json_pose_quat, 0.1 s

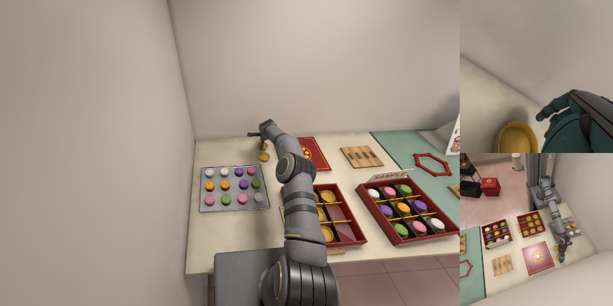R 716 -84 36, 0 0 -100, 94 -35 0, 45, tips 13 0 104, 13 79 105, 5 37 62. Base. Head -5 48. Camera 19 152 732, 67 -5 -74, -8 -100 0
{"arm": {"position": [0.716, -0.084, 0.036], "rotation": [0.001, -0.822, -0.569, 0.001], "gripper": 0.045, "thumb": [0.013, 0.000, 0.104], "index": [0.013, 0.079, 0.105], "middle": [0.005, 0.037, 0.062]}, "base": [0.000, 0.000, 0.000], "head": [-0.081, 0.830]}

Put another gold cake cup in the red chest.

{"arm": {"position": [0.716, -0.085, 0.018], "rotation": [0.000, -0.822, -0.569, 0.000], "gripper": 0.047, "thumb": [0.012, -0.001, 0.104], "index": [0.013, 0.080, 0.105]}, "head": [-0.083, 0.830]}
